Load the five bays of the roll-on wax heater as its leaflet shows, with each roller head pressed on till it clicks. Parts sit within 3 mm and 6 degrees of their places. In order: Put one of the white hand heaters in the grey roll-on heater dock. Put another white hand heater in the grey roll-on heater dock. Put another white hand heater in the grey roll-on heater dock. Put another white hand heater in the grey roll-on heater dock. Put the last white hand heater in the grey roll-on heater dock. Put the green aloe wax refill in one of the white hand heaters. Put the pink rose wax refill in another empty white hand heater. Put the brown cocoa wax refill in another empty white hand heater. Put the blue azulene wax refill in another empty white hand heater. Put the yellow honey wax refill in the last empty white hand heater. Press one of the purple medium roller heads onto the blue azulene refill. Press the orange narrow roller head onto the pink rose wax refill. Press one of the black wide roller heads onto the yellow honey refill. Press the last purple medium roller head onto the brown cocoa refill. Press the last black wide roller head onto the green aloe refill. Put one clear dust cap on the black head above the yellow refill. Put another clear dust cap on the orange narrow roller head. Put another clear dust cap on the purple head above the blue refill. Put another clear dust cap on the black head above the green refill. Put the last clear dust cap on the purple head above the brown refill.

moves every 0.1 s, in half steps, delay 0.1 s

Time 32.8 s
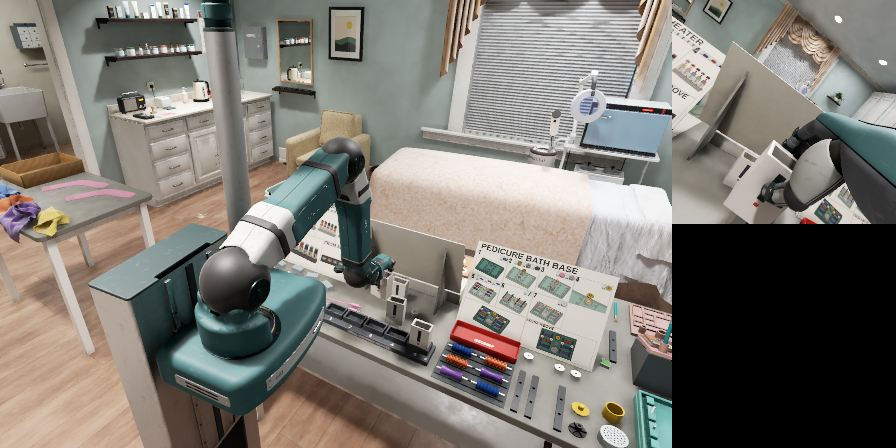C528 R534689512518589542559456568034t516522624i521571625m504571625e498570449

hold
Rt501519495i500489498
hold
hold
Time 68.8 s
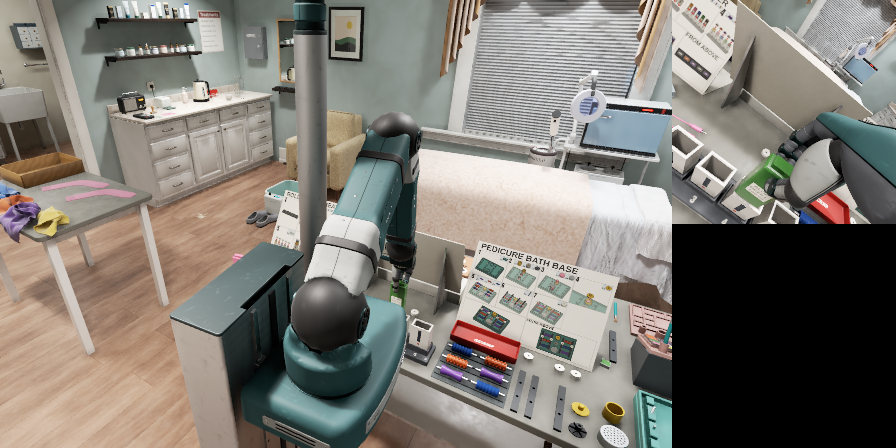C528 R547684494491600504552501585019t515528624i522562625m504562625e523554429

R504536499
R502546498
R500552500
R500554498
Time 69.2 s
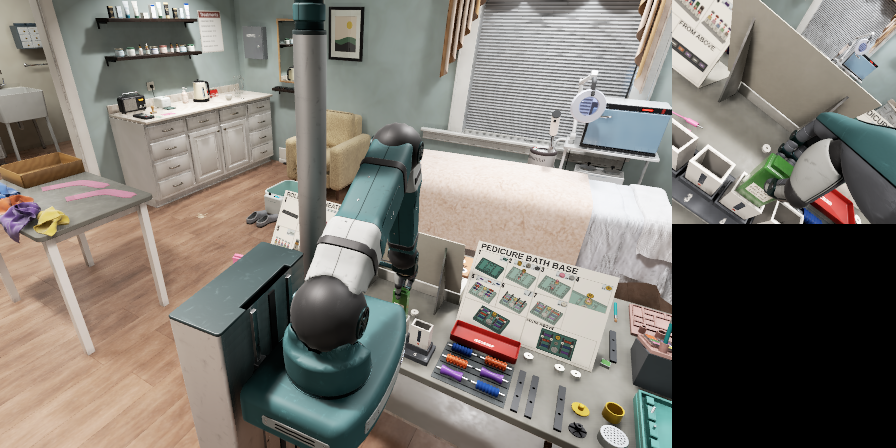C528 R547693494491600504553501585019t515528624i522562625m504562625e525561433

R500554500
R500552498
R500540500
R500526498
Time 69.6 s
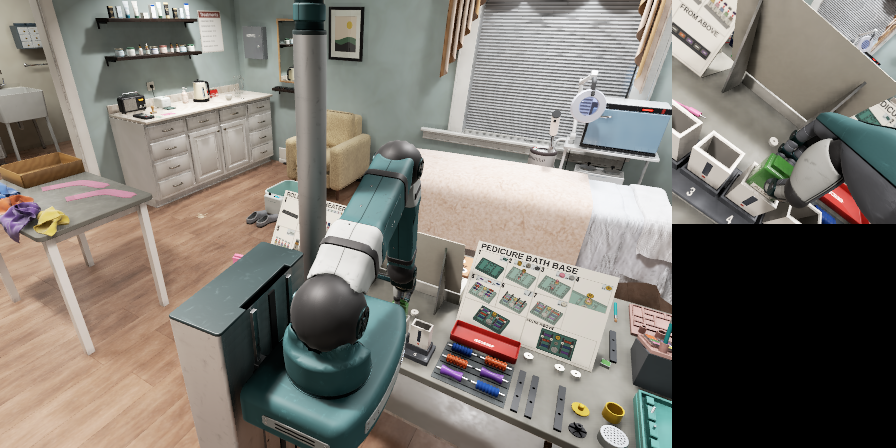C528 R547704494491600504553501585019t515528624i522562625m504562625e527570436

R500512500
R500504498
hold
hold
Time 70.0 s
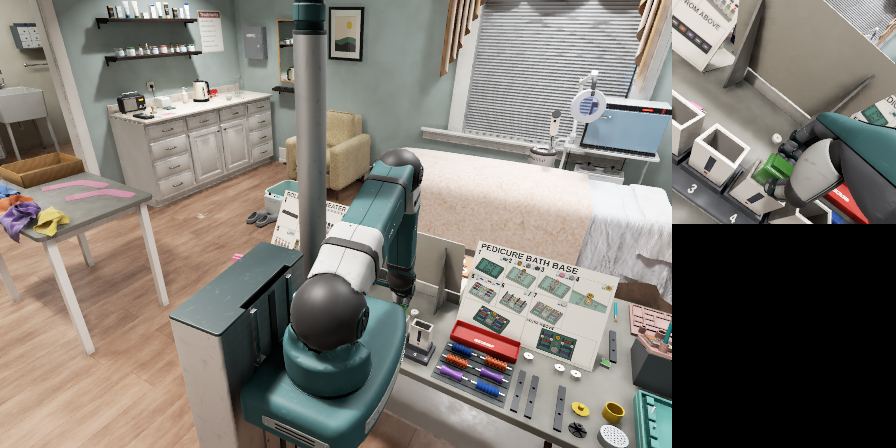C528 R547707494491600504553501585019t515528624i522562625m504562625e527572437

Rt501514496i499491497m501495498
Rt500505499i499497499m500498499
Rt500499500i500501500m500501500
Rt500497500i500503500m499503500
Rt500495500i501505500m500505500
Rt500492500i500510500m500510500
Rt500495500i500508500m500508500
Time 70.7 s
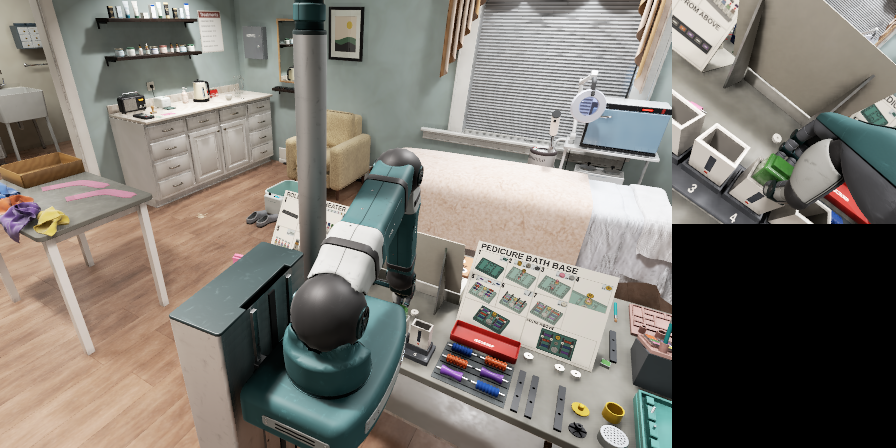C528 R547707494491600504553501585028t515524624i522566625m504567625e527572437

Rt500498500
Rm500501500
hold
R500498500
R500484500
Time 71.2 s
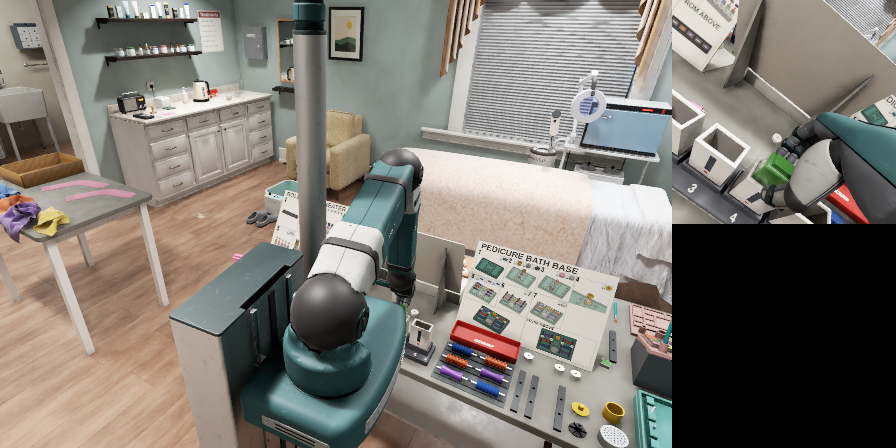C528 R547706494491600504553501585038t515520624i522573625m504573625e527572437

R502466500t500496500i499504500m500504500
R514442499499498496500
R532432498499496492500
R564450497496492487500
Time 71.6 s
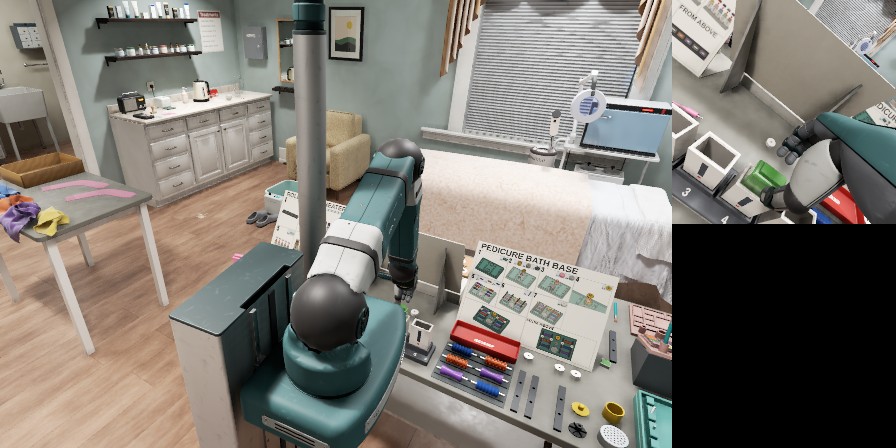C528 R551696494494600504552500586045t515517624i521577625m504577625e527563433

R592480494493488481500
R608496491490488477500
R611502486490488477500
R610502478490488477500
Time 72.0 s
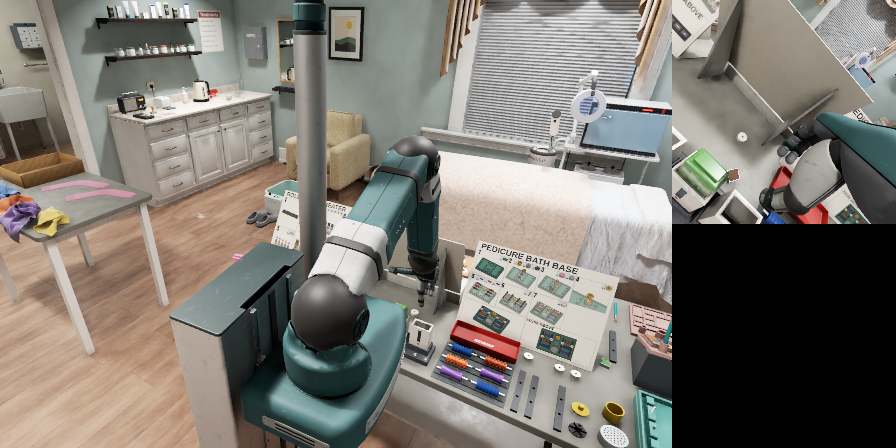C528 R571694492508600498544498590045t515517624i521577625m504577625e535565429

R607504473490488477500
R605502471490488479500
R600504470490490479500
R579502474491492485500
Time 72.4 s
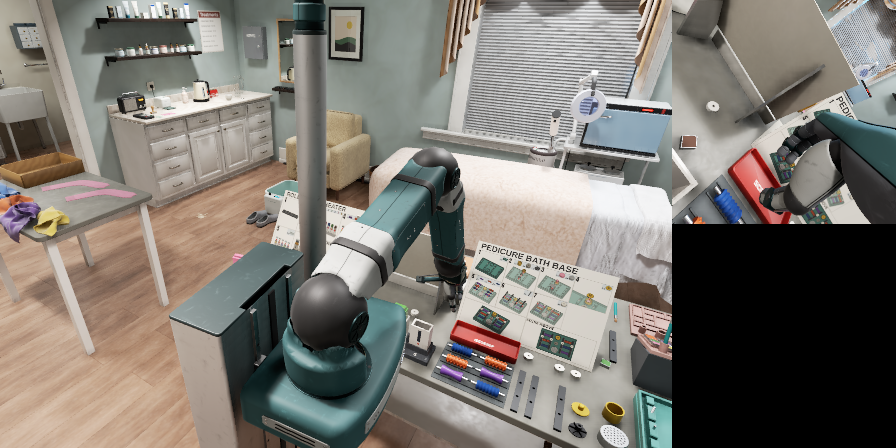C528 R593694487523597492536499593045t515517624i521577625m504577625e544569425

R551502479494494491500
R525498489497498494500
R509498494
hold
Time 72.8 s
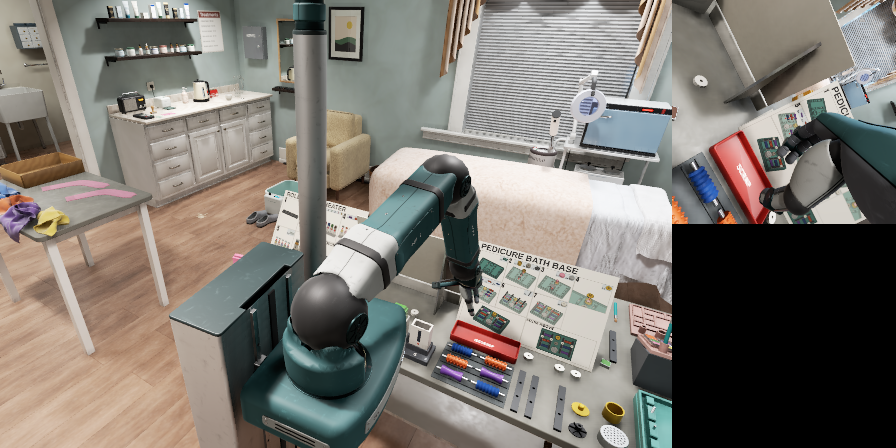C528 R600695485528596490534500594045t515517624i521577625m504577625e547571424

hold
hold
B497500500
B492500500
B486500500
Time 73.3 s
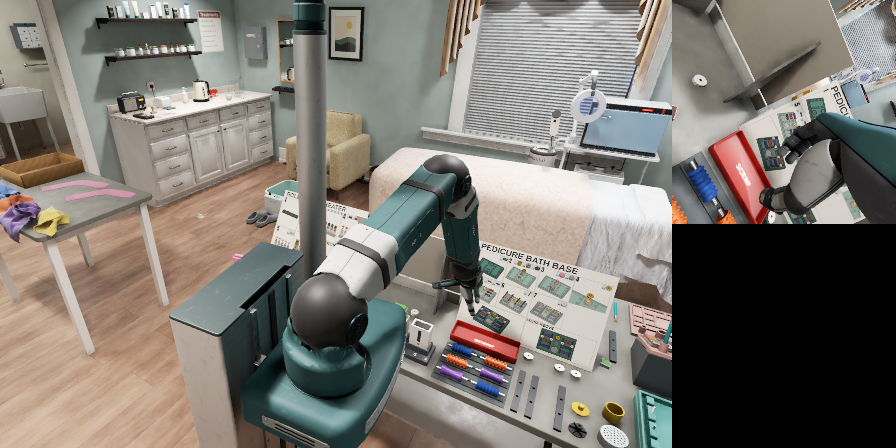C528 R600695485528596490534500594045t515517624i521577625m504577625e545571424

B481500500
B475500501
B469500501
B464500500
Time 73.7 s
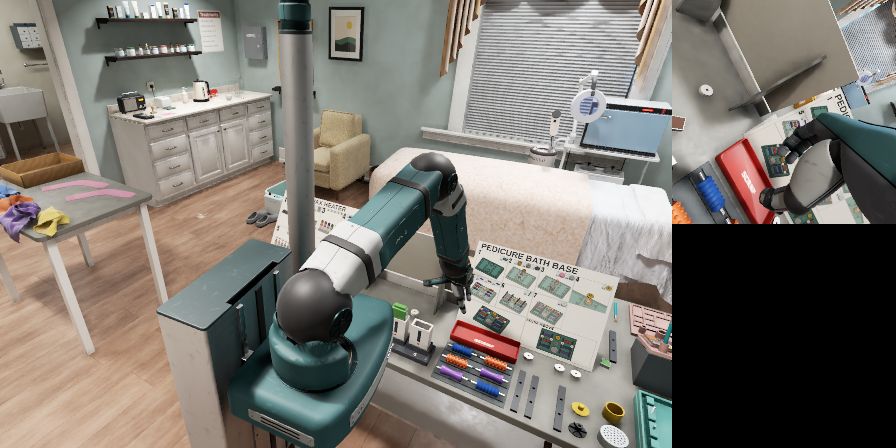C528 R592695489528596490534500594045t515517624i521577625m504577625e536571429

B459500500
B453500500
B448500501
B445500501
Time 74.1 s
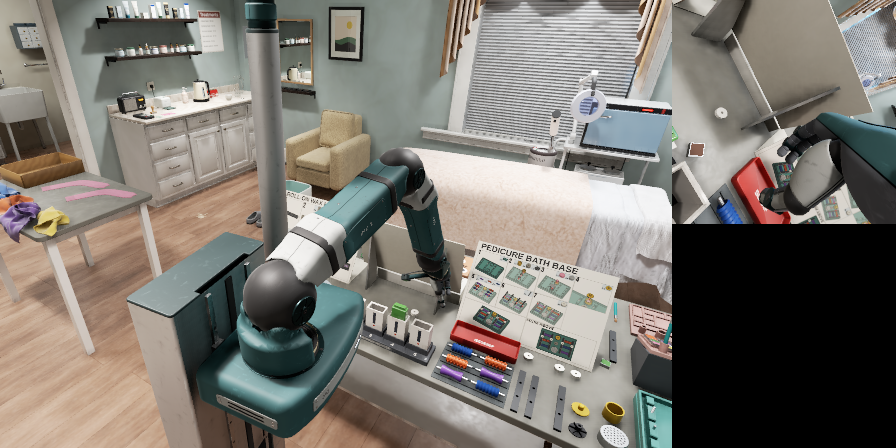C528 R576695496528596490534500594045t515517624i521577625m504577625e519571437

B441500501
B437500501
B433500501
B431500501
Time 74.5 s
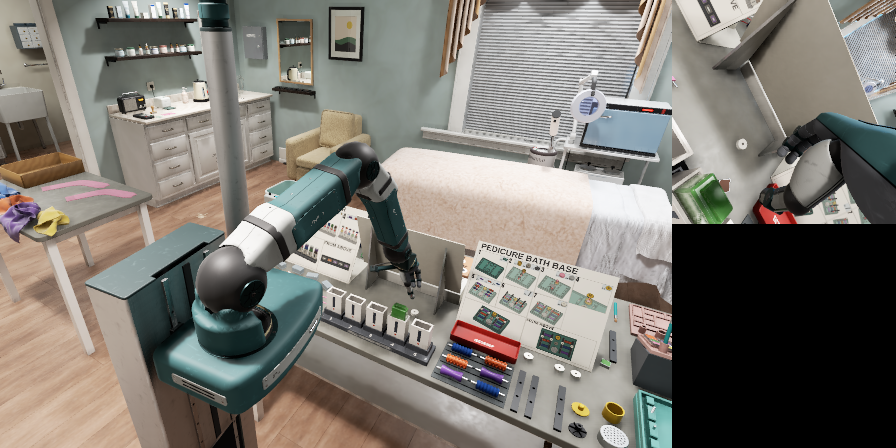C528 R553695507528596490533500594045t515517624i521577625m504577625e496571448

B428500501
B426500501
B425500501
B423500501
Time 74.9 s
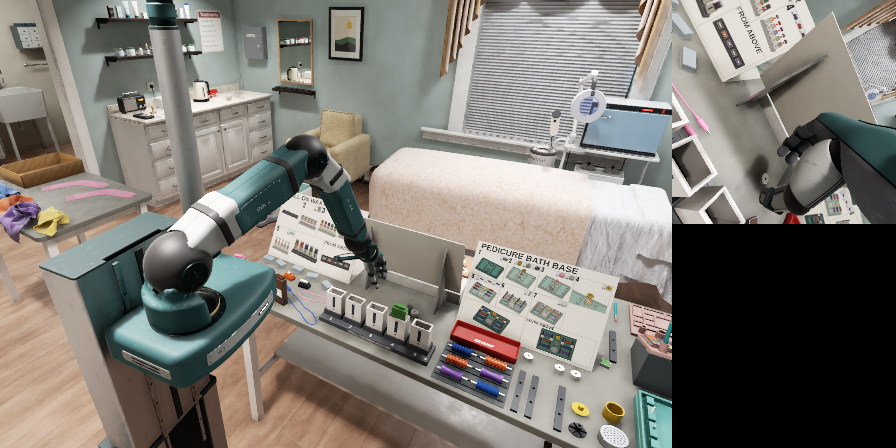C528 R525695520528596490533500594045t515517624i521577625m504577625e468571460

B422500501
B422500501
B422500501
B423500501
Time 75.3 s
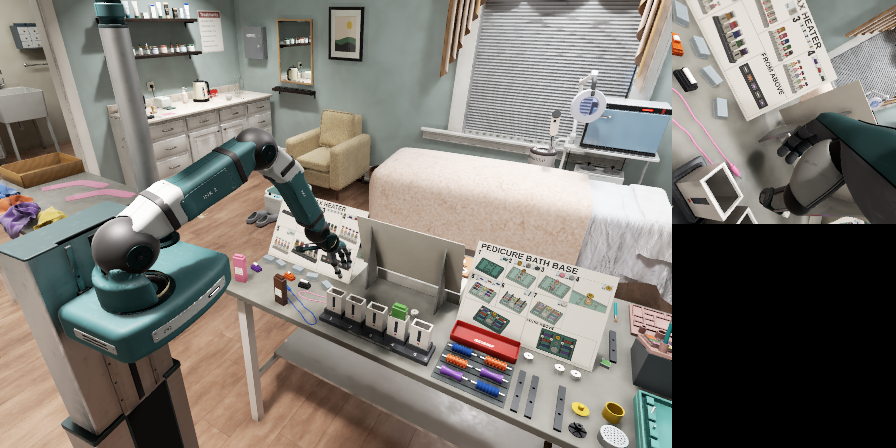C528 R495695534528596490533500594045t515517624i521577625m504577625e438571474

B424500501
B426500501
B427500501
B429500501
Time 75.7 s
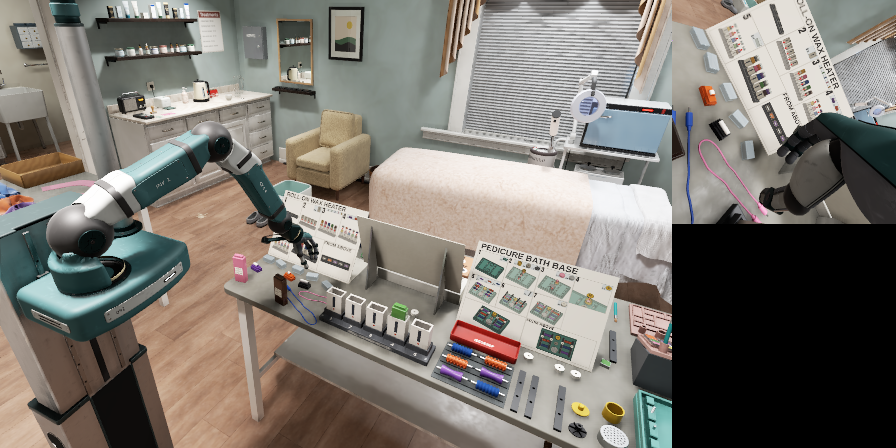C528 R466695547528596490533500595045t515517624i521577625m504577625e410571487

B432500500
B435500500
B439500501
B443500501
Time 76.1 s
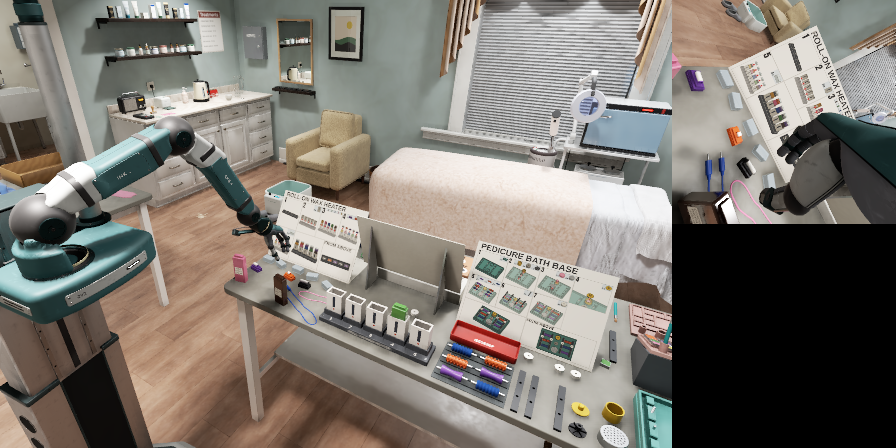C528 R441695558528596490533500595045t515517624i521577625m504577625e385571498

B447500501
B451500500
B456500500
B462500500
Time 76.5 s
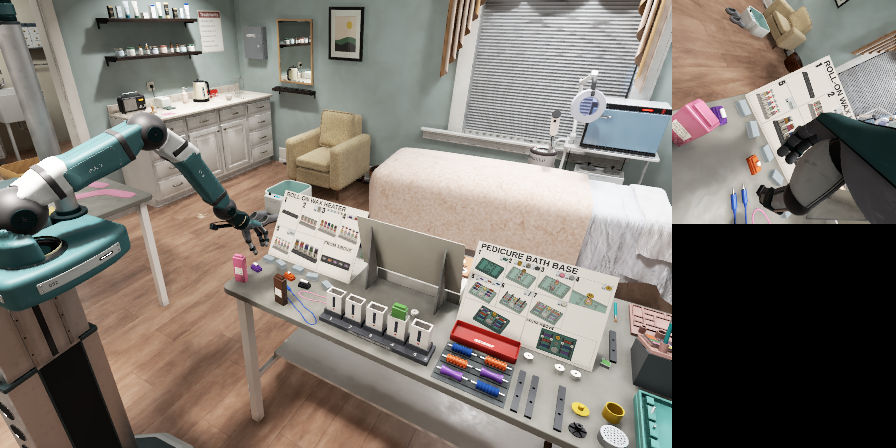C528 R421695568528595490532500595045t515517624i521577625m504577625e366571507

B467500501
B472500501
B477500500
B483500500
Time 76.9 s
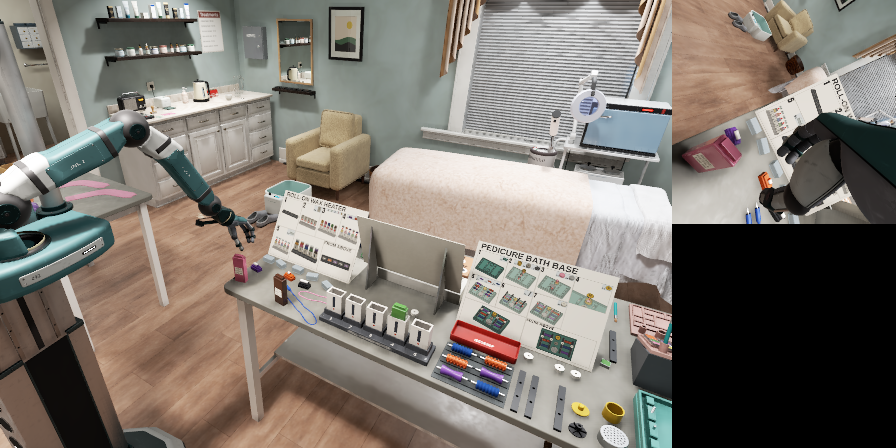C528 R408695573528596490532500595045t515517624i521577625m504577625e355571512

B489500500
hold
hold
hold
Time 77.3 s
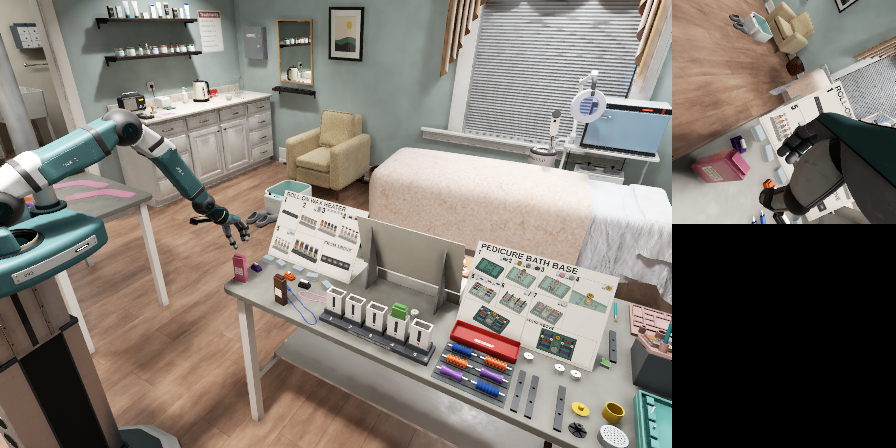C528 R405695575528595490532500595045t515517624i521577625m504577625e352571513

hold
R498500500
hold
hold
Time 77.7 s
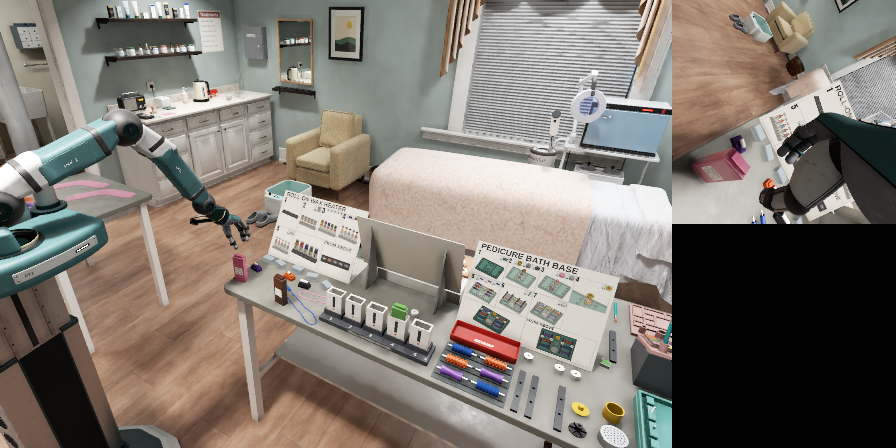C528 R405695575528596490532500595045t515517624i521577625m504577625e352571513

R496508503
R491518506
R484534511500498502500
R480544514
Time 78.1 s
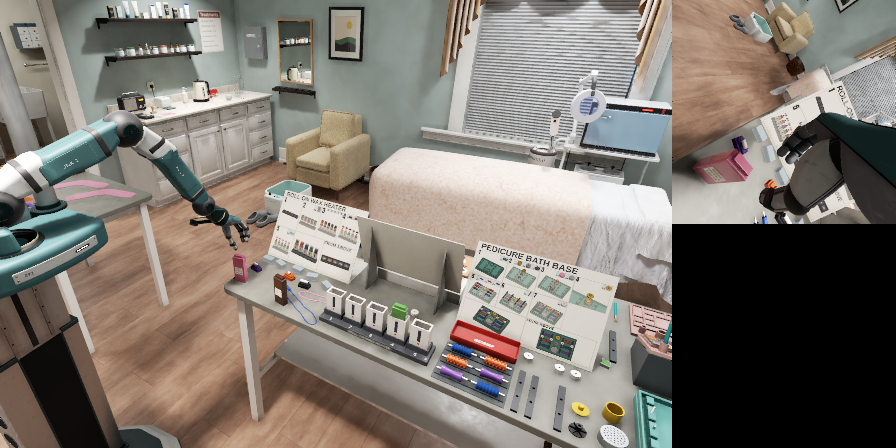C528 R404697576528596491532500595045t515517624i521577625m504577625e352574515

R484540511
R487528508500498500500
hold
R496502501
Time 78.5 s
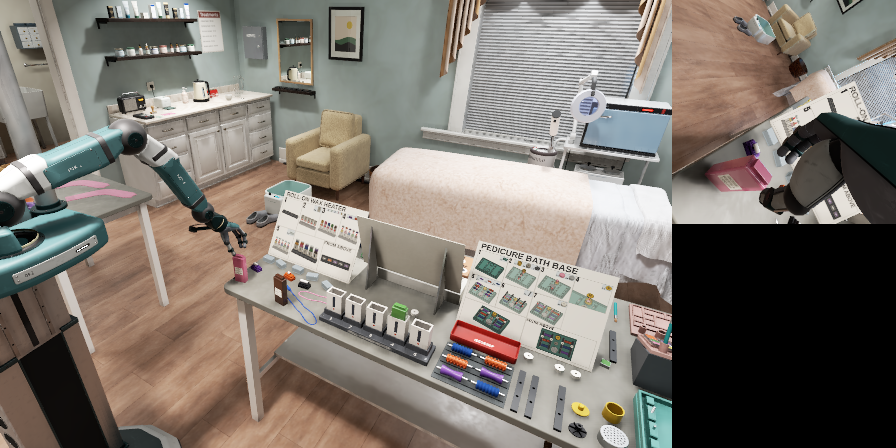C528 R401705578527596491530500595045t515517624i521577625m504577625e352579517

hold
hold
R500512500t500504500i500496500m500496500
R500524500t501506500i500497500m500498500
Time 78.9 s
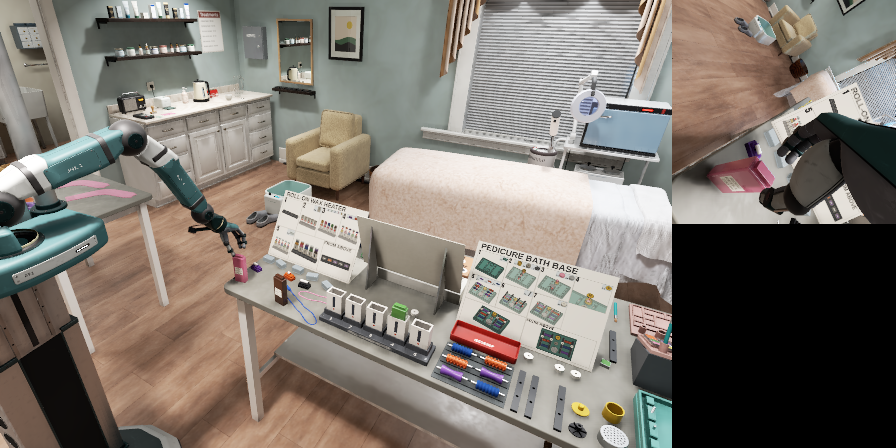C528 R401705578527596491530500595044t515517624i521576625m504576625e352579517

R498536500t500503500i500497500m500497500
R500540502502502500500t500505499i500497499m500498499
R498538500t500503500i500496500m500495500
R500530500t500510500i500489500m500488500
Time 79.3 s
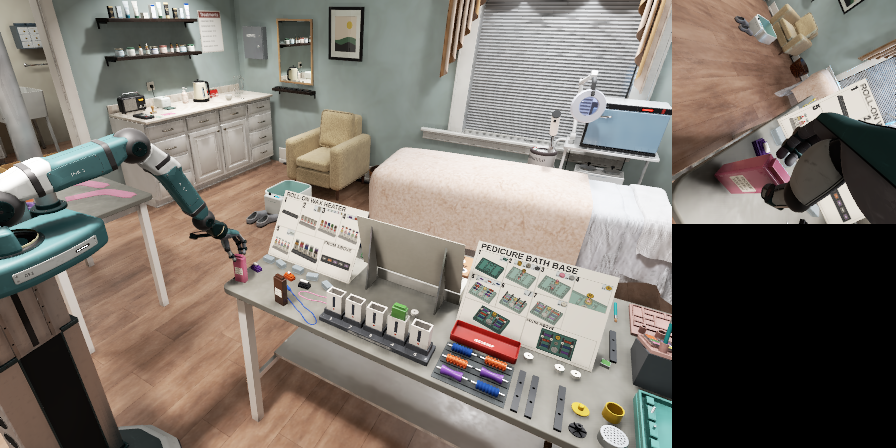C528 R401713578527596492531500595034t515523624i521572625m504572625e353586518

R498518500t500509501m500489501
Ri500492500m500496500
Rt501504499i500498499m500500499
R500500498500500500500t501511496i500495498m501497498
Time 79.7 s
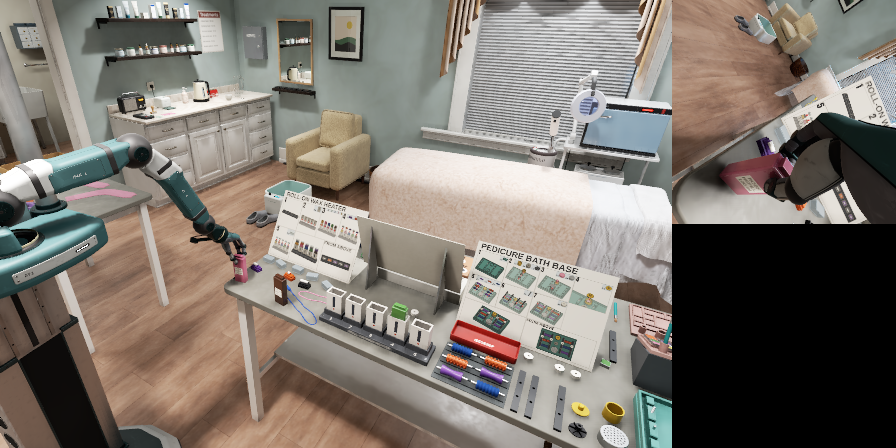C528 R400715578527596492531500595021t515529625i521564626m504565626e353588518

Rt502516494i500491496m501495497
hold
R500496500t501516495i500488497m500492498
R504484501
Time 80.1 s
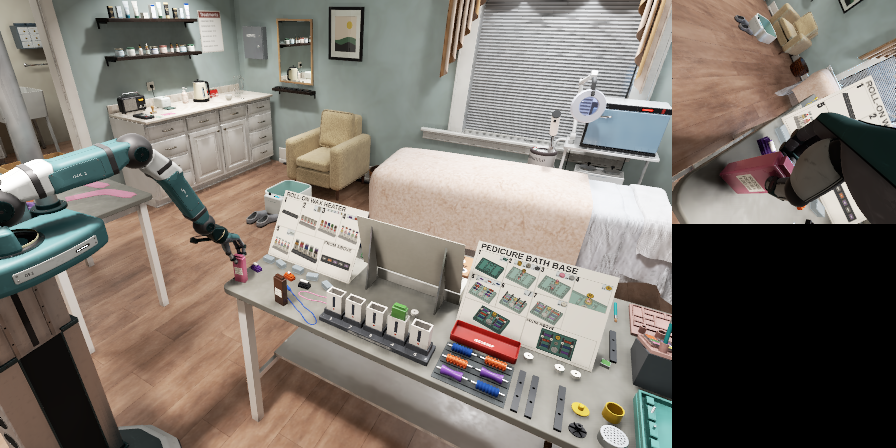C528 R400715578527596492531500595019t515531624i521564625m504565625e353588518

R509470506
R521446513
R531424517500502500500
R540410521
